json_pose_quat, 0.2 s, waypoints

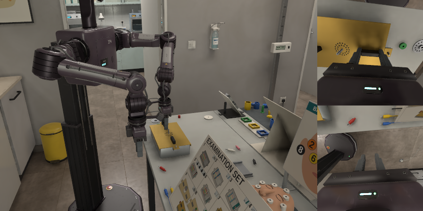R 456 -350 162, 0 0 -100, 54 -84 0, 28. L 418 69 72, -1 0 -100, -54 84 1, 52. Base. Camera 838 -1133 709, -33 87 -38, 94 34 -3
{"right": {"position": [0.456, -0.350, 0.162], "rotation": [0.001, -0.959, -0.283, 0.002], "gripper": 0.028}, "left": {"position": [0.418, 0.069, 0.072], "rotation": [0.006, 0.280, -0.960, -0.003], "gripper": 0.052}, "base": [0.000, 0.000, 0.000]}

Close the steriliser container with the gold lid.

{"right": {"position": [0.455, -0.350, 0.162], "rotation": [0.001, -0.959, -0.283, 0.001]}, "left": {"position": [0.418, 0.068, 0.072], "rotation": [0.005, 0.280, -0.960, -0.001], "gripper": 0.042}, "base": [0.000, 0.000, 0.001]}
